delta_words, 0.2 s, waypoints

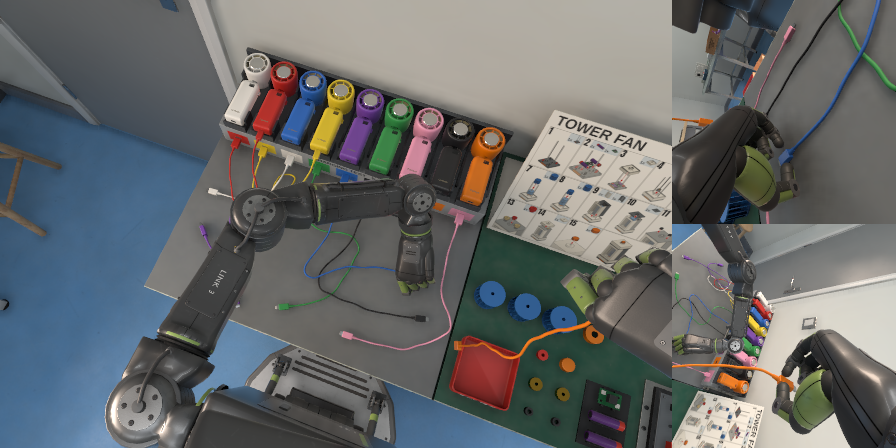R 258 405 68, 28 85 45, -84 -1 54, 1, tips 17 35 107, 18 58 108, 7 45 63, -10 43 56, -22 42 51. L 181 945 196, 37 93 -9, 27 -2 96, 11, tips 18 -28 107, 17 -66 108, 6 -44 74, -10 -40 67, -22 -39 59. Base. Camera 951, 1 95 32, 100 -1 0

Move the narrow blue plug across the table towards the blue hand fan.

R right 0 tipaway 0 close 1t501511494i503488492m500499500r500500500l501499501 L right 2 down 12 tipaway 0 close 1t500497500i500502500m500500500r500500500l500500500 B500501500
